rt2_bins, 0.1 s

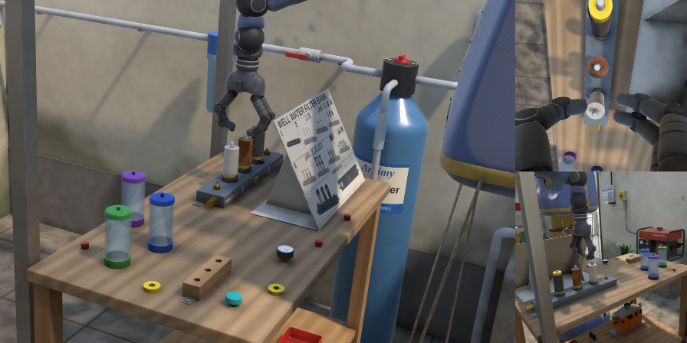R 789 -390 171, 0 0 -100, -100 -1 0, 41, tips 0 -33 159, 15 31 160, -15 30 160. Base. Camera -21 1427 798, 36 -87 -35, -91 -41 8

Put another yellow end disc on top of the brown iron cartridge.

0 126 147 125 128 128 128 187 128 128 128 128 128 128 128 128 128 128 128 128
